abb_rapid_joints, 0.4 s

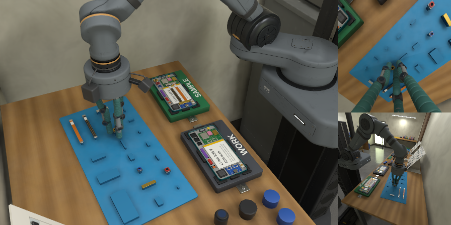R joints 46 -48 34 94 -16 61 -19, 564 -97 29, 0 0 -100, -7 100 0, 19. Torso joints 624. Base. Camera 698 519 648, -31 -67 -67, -91 42 0
MoveAbsJ [45.8,-47.9,34.0,94.1,-16.1,60.8,-18.6], vmax, fine, tool0;
g_MoveTo 18.5;
Set_torso [624.4];
Set_base [0.0,0.0,0.0];

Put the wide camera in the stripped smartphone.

MoveAbsJ [46.2,-51.4,26.9,100.3,-16.4,61.8,-15.3], vmax, fine, tool0;
g_MoveTo 16.0;
Set_base [0.1,0.0,0.0];
